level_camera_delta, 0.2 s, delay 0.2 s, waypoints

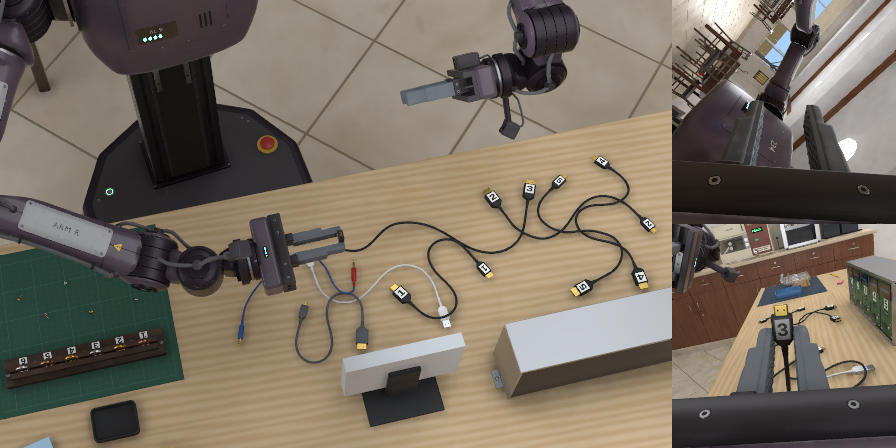R 23 1523 737, 97 -4 24, 24 14 -96, 15. L 138 1447 946, -97 5 -24, 10 -80 -59, 32. Camera 1686, 1 89 45, 100 -2 0

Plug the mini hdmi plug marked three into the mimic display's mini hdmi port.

R502504478517500505485 L501501500500500500500
